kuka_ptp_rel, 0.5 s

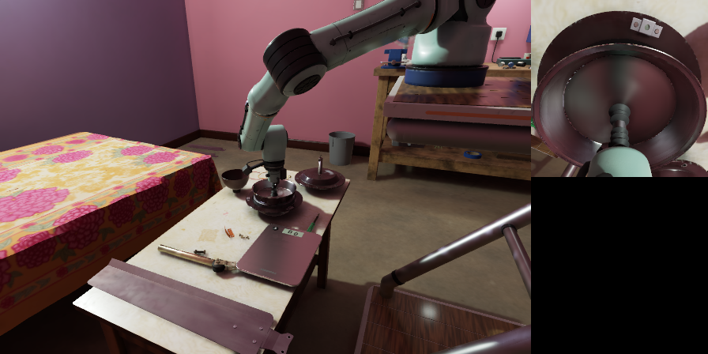R joints -50 104 -51 89 108 52 72, 694 -16 51, 0 0 -100, 84 -54 0, 0. Camera 320 824 525, 40 -82 -40, -91 -42 -3

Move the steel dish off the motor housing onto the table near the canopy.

PTP_REL {A1 0.39, A2 -4.66, A3 0.42, A4 4.14, A5 -2.57, A6 -0.16, A7 -2.01}
